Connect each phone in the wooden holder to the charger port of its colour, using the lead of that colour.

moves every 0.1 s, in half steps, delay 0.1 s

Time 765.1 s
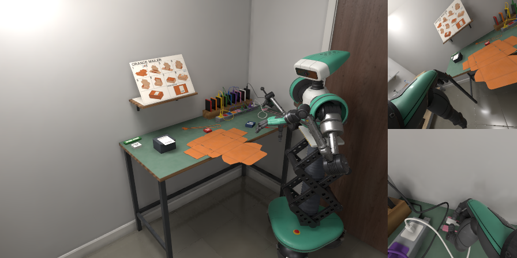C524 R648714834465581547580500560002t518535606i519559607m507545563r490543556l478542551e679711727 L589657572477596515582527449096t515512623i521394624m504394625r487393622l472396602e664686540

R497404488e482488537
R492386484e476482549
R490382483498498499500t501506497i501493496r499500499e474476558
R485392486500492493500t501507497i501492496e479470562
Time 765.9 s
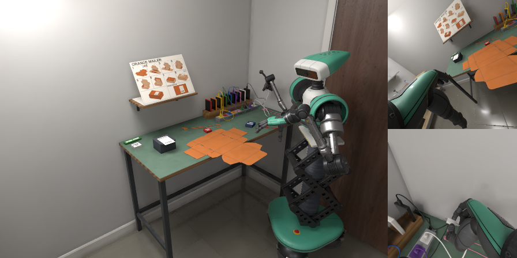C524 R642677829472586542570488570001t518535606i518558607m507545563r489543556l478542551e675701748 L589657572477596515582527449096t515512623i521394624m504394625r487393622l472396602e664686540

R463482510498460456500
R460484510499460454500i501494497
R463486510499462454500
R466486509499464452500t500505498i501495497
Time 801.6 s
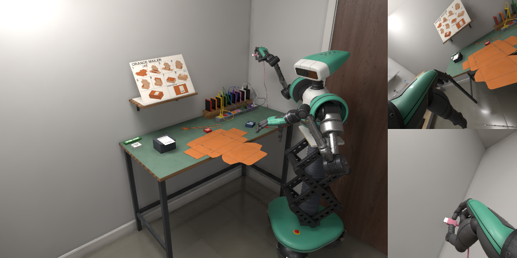C524 R608594796464536586487407534004t518534606i518560608m506545563r490543556l478542551e679658778 L589657572477596515582527449096t515512623i521394624m504394625r487393622l472396602e664686540

R406444442544498481500
R409446444542498481500
R416450449540498483500
R437462460531498488500
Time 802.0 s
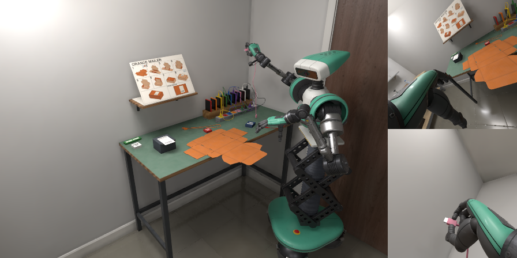C524 R589582785467513594473404503004t518534606i518560608m506545563r490543556l478542551e677632780 L589657572477596515582527449096t515512623i521394624m504394625r487393622l472396602e664686540

R459476474519498492500
R480488490509498494500
R494496498t500508496i502492495
Rt499505498i501495497
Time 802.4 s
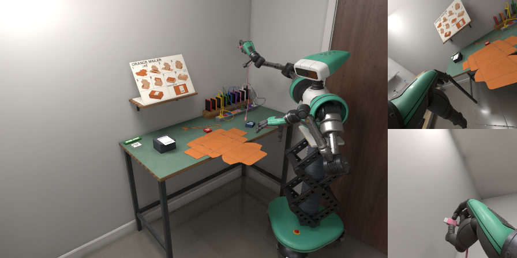C524 R581577780467502594467406491004t518534606i518560608m506545563r490543556l478542551e676624779 L589657572477596515582527449096t515512623i521394624m504394625r487393622l472396602e664686540

hold
hold
Rt500505498
hold
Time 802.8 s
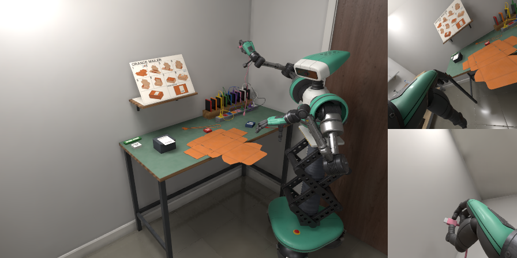C524 R581577780466502594467406491004t517534606i518561608m506545563r490543556l478542551e676625779 L589657572477596515582527449096t515512623i521394624m504394625r487393622l472396602e664686540

hold
hold
B500501505
B501505516
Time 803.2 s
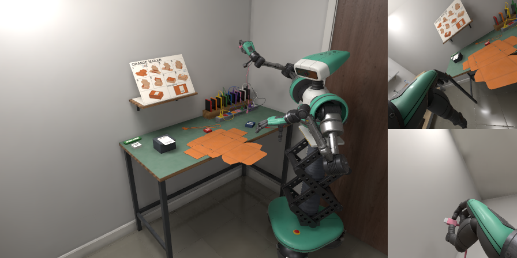C524 R581577780466502594467406491004t518534606i518561608m506545563r490543556l478542551e675625779 L589657572477596515582527449096t515512623i521394624m504394625r487393622l472396602e665686540

B501509531
B502514545
B502517557
B503520566
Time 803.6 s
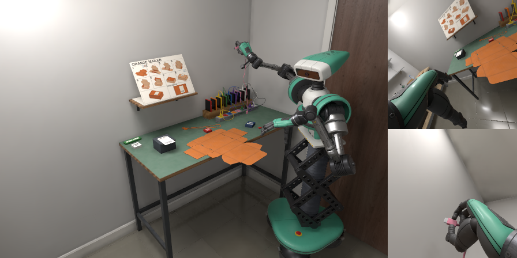C524 R567577765457503590469406488004t518534606i518561608m506545563r490543556l478542551e659625771 L597657558476596512587527458096t515512623i521394624m504394625r487393622l472396602e678686533

B502521572
B502522574
B502522574
B503520570
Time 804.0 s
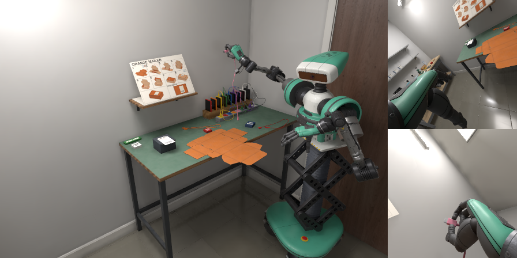C524 R545577728439503579472406481004t518534606i518561608m506545563r490543556l478542551e633625753 L618657532474596507593527477096t515512623i521394624m504394625r487393622l472396602e702686524

B502518563
B502515552
B502512540
B501508526
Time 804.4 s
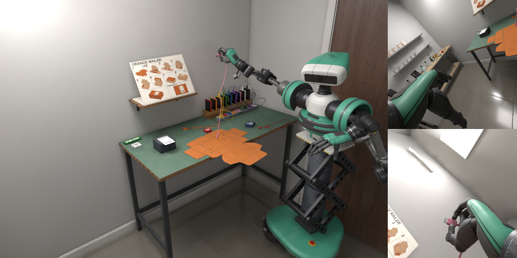C524 R533577695426502568475406476004t518534606i518561608m506545563r490543556l478542551e617625737 L639657514473596502596528494096t515512623i521394624m504394625r487393622l472396602e721686522

hold
hold
hold
hold
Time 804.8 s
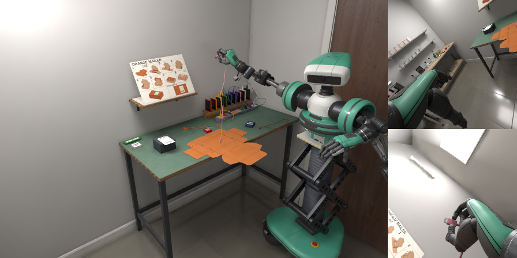C524 R532577689424502565476406476004t518534606i518561608m506545563r490543556l478542551e615625735 L643657512472596501596528497096t515512623i521394624m504394625r487393622l472396602e724686522

hold
hold
hold
hold
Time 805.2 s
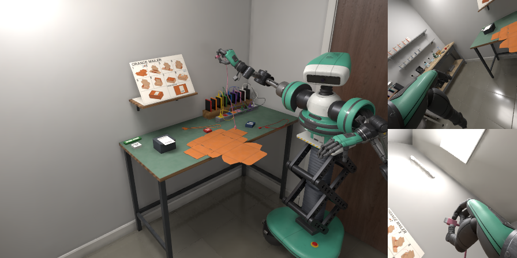C524 R532577689424502565476406476004t518534606i518561608m506545563r490543556l478542551e615625735 L643657512473596501596527497096t515512623i521394624m504394625r487393622l472396602e724686522

hold
hold
hold
hold
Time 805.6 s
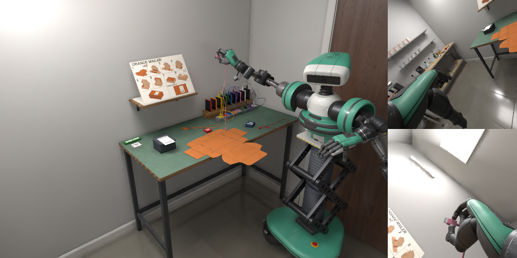C524 R532577689424503565476406476004t518534606i518561608m506545563r490543556l478542551e615625735 L643657512473596501596527496096t515512623i521394624m504394625r487393622l472396602e724686522

hold
hold
hold
R514520521498508493500
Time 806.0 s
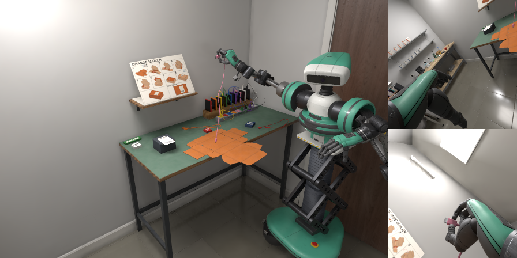C524 R532577689424503565476406476004t518534606i518561608m506545563r490543556l478542551e615625735 L643657512473596501596527497096t515512623i521394624m504394625r487393622l472396602e724686522

R529544542495516484500
R542564561492522477500
R549574572490526473500t501506497i502493496
R551580576490528470500t501507497i502492496
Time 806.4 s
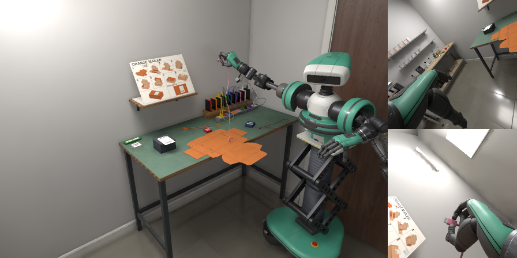C524 R539587699433514573463409483004t518534606i518561608m506545563r490543556l478542551e616641737 L643657512473596501596527496096t515512623i521394624m504394625r487393622l472396602e724686522

R551582576490530470500t501509496i502491495
R552582577490532470500t500510495i501490494e516588495
R552584577490532470500t501511495i502489494e525580494
R552584577490530470500t501512494i502488493e532576491
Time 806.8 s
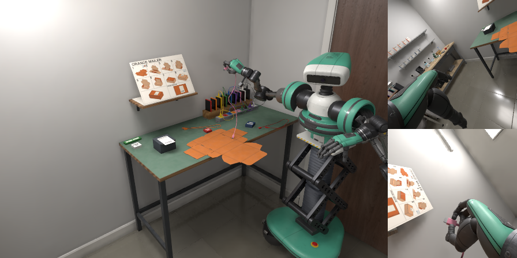C524 R550605715454531583442418499004t518534606i518560607m506545563r490543556l478542551e619661736 L643657512473596501596527497096t515512623i521394624m504394625r487393622l472396602e724686522

R551582578490530470500
R551582578490530470500
R551584578490532470500
R551584578491532468500
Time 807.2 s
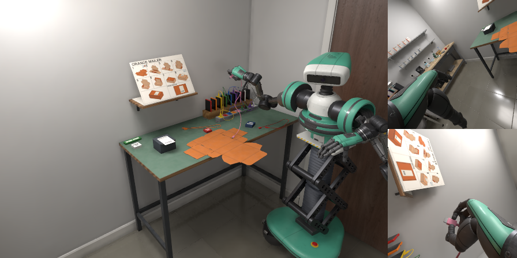C524 R562623732480544587428433518004t518534606i519560607m506545563r490543556l478542551e628677733 L643657512473596501596527497096t515512623i521394624m504394625r487393622l472396602e724686522

R551584578491530468500e559548492
R550584580490530470500e562542491
R550584580492530471500e560538490
R550584580492530471500e558532489
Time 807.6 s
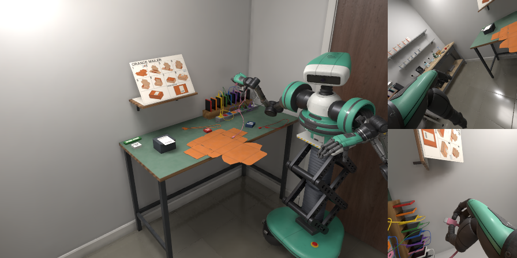C524 R574641748510551585421451538004t518534606i519560607m506545563r490543556l478542551e640686731 L643657512473596501596527497096t515512623i521394624m504394625r487393622l472396602e724686522

R550584580490530470500e557526488
R551582578490530470500e554520488
R551586578490528470500e550516490
R550586580492528471500e544514491
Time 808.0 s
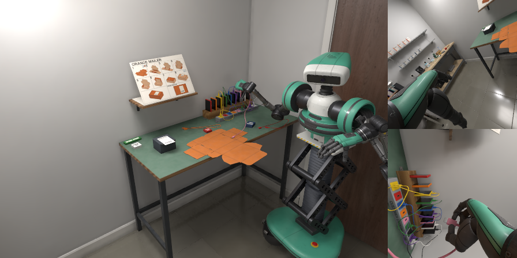C524 R586659765539551577423472558004t518534606i519560607m506545563r490543556l478542551e652691728 L643657512473596501596527497096t515512623i521394624m504394625r487393622l472396602e724686522

R549584582492528471500e536508492
R547584580490528473500e529502494
R544586581490526473500e518500499
R526580585494520478500e503498502
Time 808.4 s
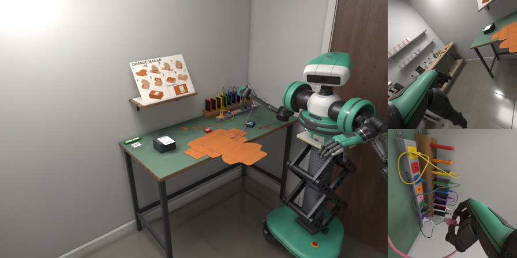C524 R597677782563546562433492574004t518534606i519560607m506545563r490543556l478542551e658692727 L643657512473596501596527497096t515512623i521394624m504394625r487393622l472396602e724686522

R503574590496514485500e484494508
R473566595498508493500e465486514
R457562598e452482517
R451558588
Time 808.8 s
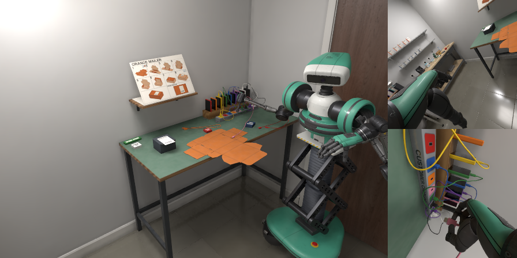C524 R597692801574540554441501581004t518534606i519560607m506545563r490543556l478542551e652690729 L643657512473596501596527497096t515512623i521394624m504394625r487393622l472396602e724686522

R455558576
R462554557
R471548538
R479536522
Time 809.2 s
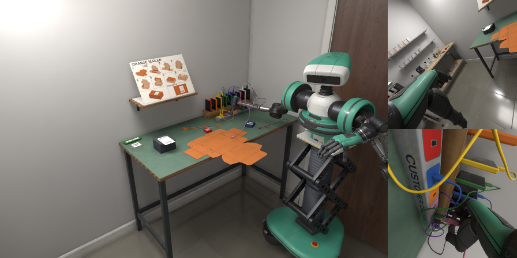C524 R590705816574540554441501581004t518534606i519560607m506545563r490543556l478542551e642687731 L643657512473596501596527497096t515512623i521394624m504394625r487393622l472396602e723686522

R486522512
Rt501511495i502490495
R497502500t500507497i500493497
Rt500505498i500495498
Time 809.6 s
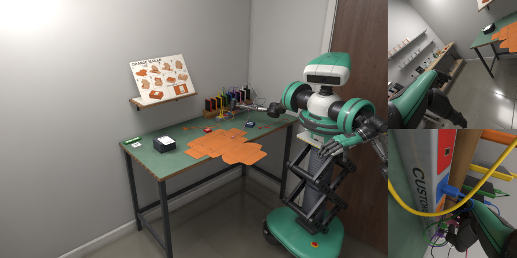C524 R588709818573540554440500580004t518534606i519560608m506545563r490543556l478542551e640686731 L643657512473596501596527497096t515512623i521394624m504394625r487393622l472396602e723686522

hold
Ri501494497
hold
hold
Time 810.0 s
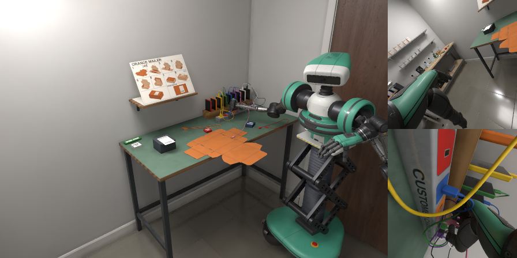C524 R587709818573541555440500580004t518534606i518561608m506545563r490543556l478542551e640686731 L643657512473596501596527497096t515512623i521394624m504394625r487393622l472396602e724686522

hold
hold
hold
R499506502
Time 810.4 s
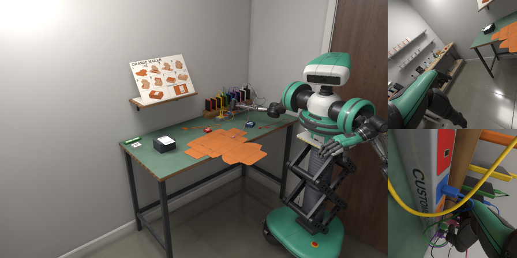C524 R587709818573541555440500580004t518534606i518561608m506545563r490543556l478542551e640686731 L643657512473596501596527497096t515512623i521394624m504394625r487393622l472396602e724686522

R499510502
R497512500
R498512499
R500510500
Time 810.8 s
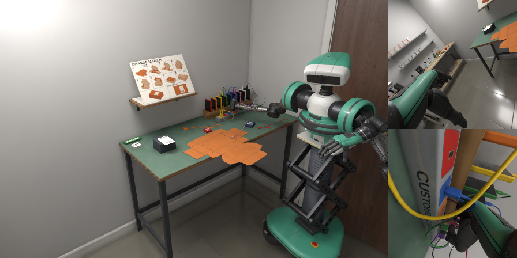C524 R587711818573541555440500580004t518534606i518561608m506545563r490543556l478542551e640687730 L643657512473596501596527497096t515512623i521394624m504394625r487393622l472396602e724686522

R500508500
R500508500
R500508500
Rt500506497
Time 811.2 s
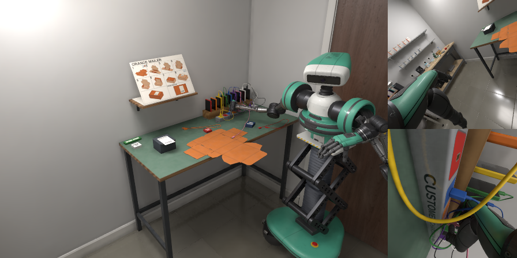C524 R587713818573541555440500580004t517534606i518561608m506545563r490543556l478542551e640687730 L643657512473596501596527497096t515512623i521394624m504394625r487393622l472396602e724686522

R502506501t501508497i501492497
R502506501t501509496i502491496
R500506500t502510495i502490495
Rt502512495i502489494
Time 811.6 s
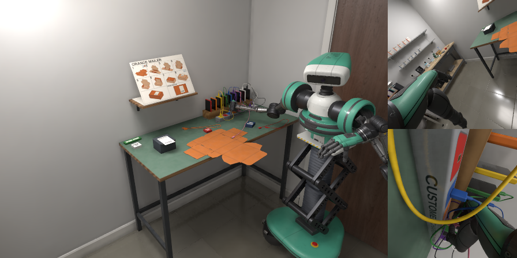C524 R587713818573541555440499580004t517534606i518561608m506545563r490543556l478542551e639687730 L643657512473596501596527497096t515512623i521394624m504394625r487393622l472396602e724686522

Rt502513494i502488493
hold
hold
hold
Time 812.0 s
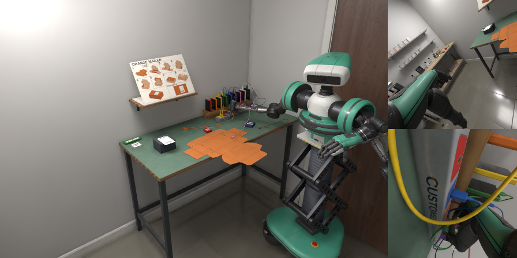C524 R587713818573541555440499580004t517534606i518561608m506545563r490543556l478542551e639687730 L643657512473596501596527497096t515512623i521394624m504394625r487393622l472396602e724686522

hold
hold
hold
R503506502500498497500
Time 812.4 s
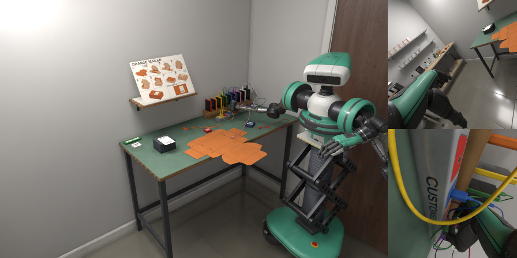C524 R587713818573541555440499580004t517534606i518561608m506545563r490543556l478542551e639687730 L643657512473596501596527497096t515512623i521394624m504394625r487393622l472396602e724686522

R503508502
R503512502500502500500
R503512502500506500500
R503512502
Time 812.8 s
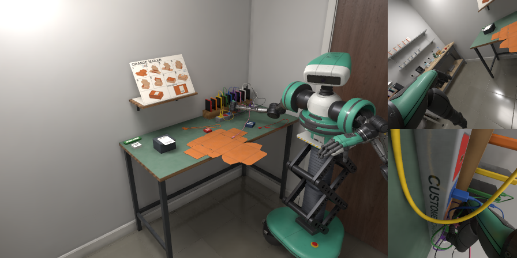C524 R587714818573541555440499580004t517534606i518561608m506545563r490543556l478542551e639687730 L643657512473596501596527497096t515512623i521394624m504394625r487393622l472396602e724686522

R502510501500498497500
hold
R503508502
R503508502
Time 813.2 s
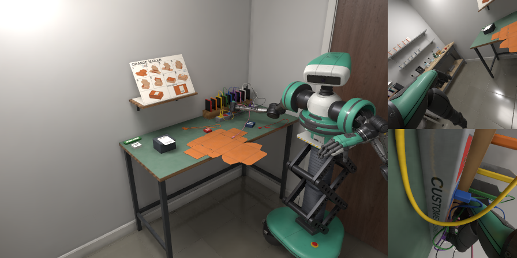C524 R587714818573541555440500580004t517534606i518561608m506545563r490543556l478542551e639687730 L643657512473596501596527497096t515512623i521394624m504394625r487393622l472396602e724686522

hold
hold
hold
hold
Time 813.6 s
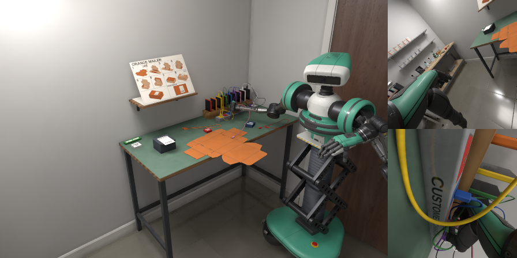C524 R587714818573541555440500580004t517534606i518561608m506545563r490543556l478542551e639687730 L643657512473596501596527497096t515512623i521394624m504394625r487393622l472396602e724686522

hold
hold
hold
hold
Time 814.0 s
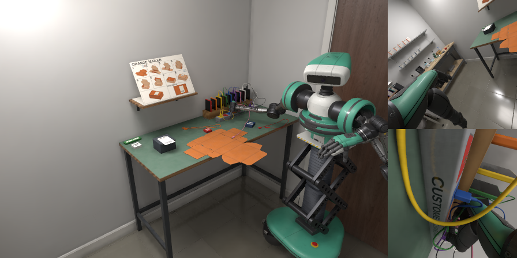C524 R587714818573541555440500580004t517534606i518561608m506545563r490543556l478542551e639687730 L643657512473596501596527497096t515512623i521394624m504394625r487393622l472396602e724686522

hold
R503502502
R503498502
R502494501
R500490500t502510495i502490495
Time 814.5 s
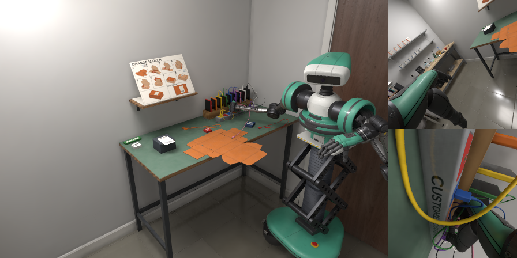C524 R587714818573541555440500580004t517534606i518561608m506545563r490543556l478542551e640687730 L643657512473596501596527497096t515512623i521394624m504394625r487393622l472396602e724686522

Rt501506497i501493497
R500496500t501505498i501495498
hold
Ri501495497
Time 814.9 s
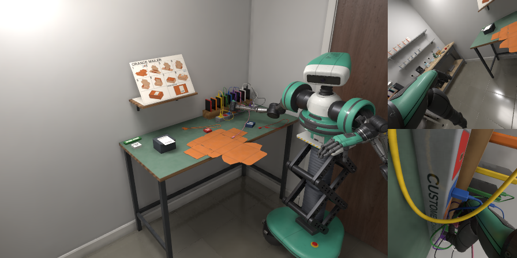C524 R587713818573540555440500580004t518534606i518561608m506545563r490543556l478542551e640687730 L643657512473596501596527497096t515512623i521394624m504394625r487393622l472396602e724686522

hold
hold
hold
R500492500
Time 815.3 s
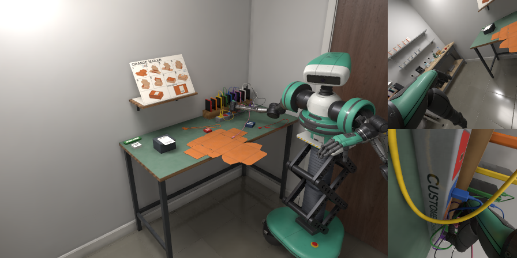C524 R587713818573540555440500580004t518534606i518561608m506545563r490543556l478542551e640687730 L643657512473596501596527497096t515512623i521394624m504394625r487393622l472396602e724686522

R500488500
R500484500
R500486500
R500490500
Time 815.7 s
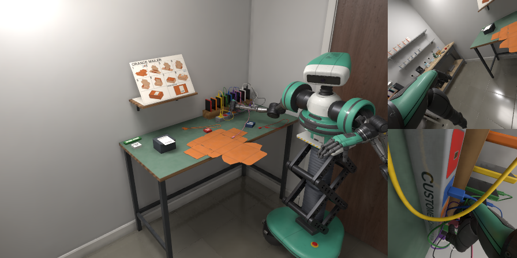C524 R587711818573540555440500580004t518534606i518561608m506545563r490543556l478542551e640687731 L643657512473596501596527497096t515512623i521394624m504394625r487393622l472396602e724686522

hold
hold
hold
R502502501492500511500
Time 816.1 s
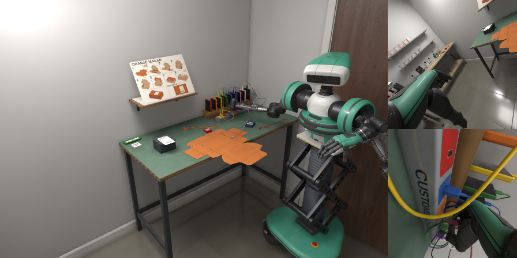C524 R587710818573540555440500580004t518534606i518561608m506545563r490543556l478542551e640686731 L643657512473596501596527497096t515512623i521394624m504394625r487393622l472396602e724686522

R502504501483500522500
R502506501480500527500
R502506501481500526500
R500504500490500517500
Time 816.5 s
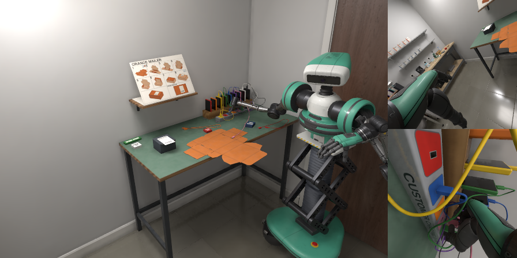C524 R587712818564559548440500580004t518534606i518561608m506545563r490543556l478542551e641688730 L643657512473596501596527497096t515512623i521394624m504394625r487393622l472396602e724686522

hold
R500500500499500502500
hold
hold
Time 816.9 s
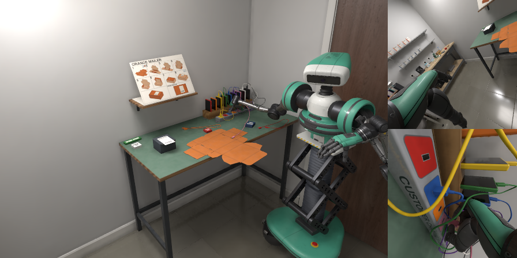C524 R587712818562562547440500580004t518534606i518561608m506545563r490543556l478542551e641689729 L643657512473596501596527497096t515512623i521394624m504394625r487393622l472396602e724686522

R500504500
R502508501
R502510501
R500508500
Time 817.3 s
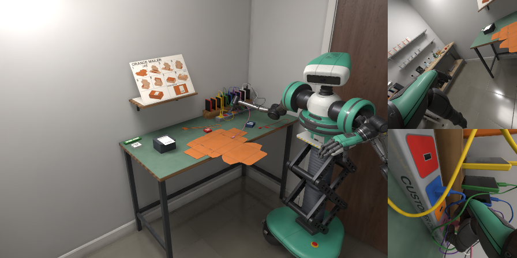C524 R587714818563562547440500580004t518534606i518561608m506545563r490543556l478542551e642689729 L643657512473596501596527497096t515512623i521394624m504394625r487393622l472396602e724686522

R500506500
R500506500
hold
R502504501i501494497
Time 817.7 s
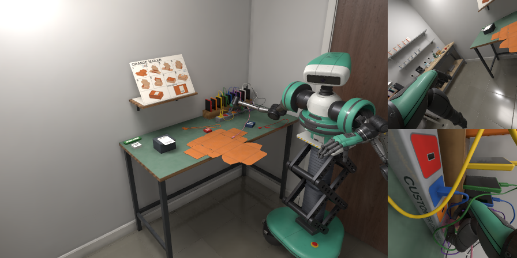C524 R587714818562562547440500580004t517534606i518561608m506545563r490543556l478542551e641689729 L643657512473596501596527497096t515512623i521394624m504394625r487393622l472396602e724686522

R500504500t501507497i501493497
R498506499t501508496i502492496
Rt501509496i502491496
R502506501t502510495i502490495
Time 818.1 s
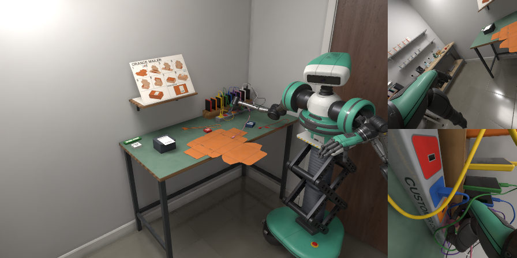C524 R587715818562562547440500580004t517534606i519561608m506545563r490543556l478542551e641689729 L643657512473596501596527497096t515512623i521394624m504394625r487393622l472396602e724686522

Rt502511495i502489494
hold
hold
hold
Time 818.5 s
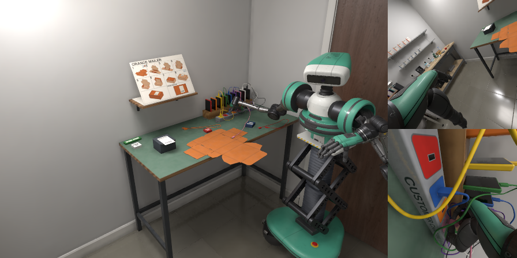C524 R587715818562562548440499580004t517534606i519561608m506545563r490543556l478542551e641689729 L643657512473596501596527497096t515512623i521394624m504394625r487393622l472396602e724686522

hold
hold
hold
hold
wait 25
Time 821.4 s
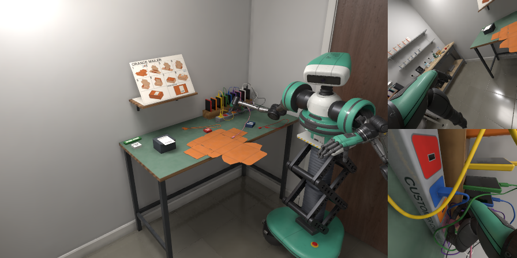C524 R587715818562562548440499580004t517534606i519561608m506545563r490543556l478542551e641689729 L643657512473596501596527497096t515512623i521394624m504394625r487393622l472396602e724686522

hold
hold
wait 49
R500500500
R500496500
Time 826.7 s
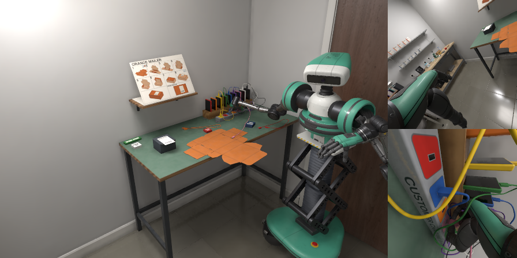C524 R587715818562562547440500580004t517534606i519561608m506545563r490543556l478542551e641689729 L643657512473596501596527497096t515512623i521394624m504394625r487393622l472396602e724686522

R498496499
R498496496t501508496i500492496
R498498493t501505498i500495498
Re502496504
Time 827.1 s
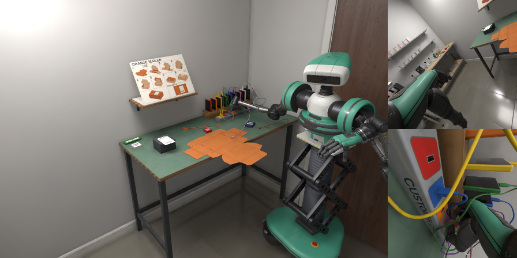C524 R587714818563562547440500580004t517534606i518561608m506545563r490543556l478542551e641689729 L643657512473596501596527497096t515512623i521394624m504394625r487393622l472396602e724686522

R500504497
R500506500
hold
R502506501i501494497
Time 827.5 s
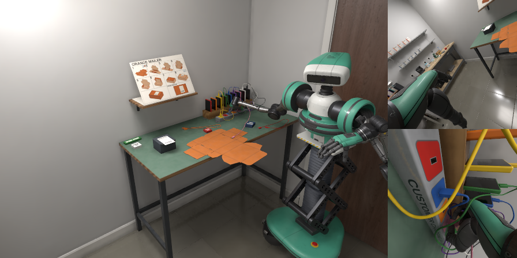C524 R587715817562562547440500580004t517534606i519561608m506545563r490543556l478542551e642689729 L643657512473596501596527497096t515512623i521394624m504394625r487393622l472396602e724686522

R500506500t501507497i501493497
Rt501508496i501492496
Rt501509496i501491496
Rt501510495i501490495
